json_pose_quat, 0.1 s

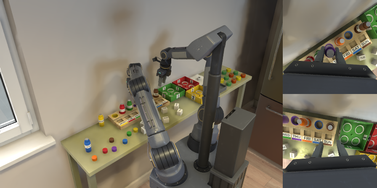R 504 -339 162, 16 2 -99, 12 -99 0, 42. L 579 -162 145, 26 -26 -93, -72 -70 0, 32. Camera -459 908 1053, 58 -62 -53, -74 -67 -2
{"right": {"position": [0.504, -0.339, 0.162], "rotation": [0.004, -0.995, -0.058, -0.079], "gripper": 0.042}, "left": {"position": [0.579, -0.162, 0.145], "rotation": [0.072, 0.904, -0.384, 0.173], "gripper": 0.032}}

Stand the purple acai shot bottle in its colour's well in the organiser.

{"right": {"position": [0.504, -0.338, 0.162], "rotation": [0.004, -0.995, -0.058, -0.080]}, "left": {"position": [0.579, -0.164, 0.106], "rotation": [0.073, 0.904, -0.384, 0.175], "gripper": 0.029}}
